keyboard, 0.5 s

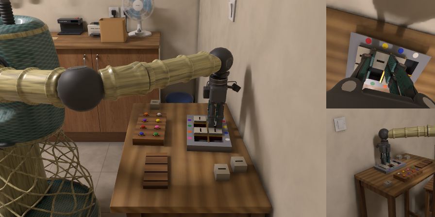R 190 520 943, 0 100 0, -7 0 -100, 34. Camera 571, 0 45 89, 100 0 0

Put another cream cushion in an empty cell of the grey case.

> w1 z15
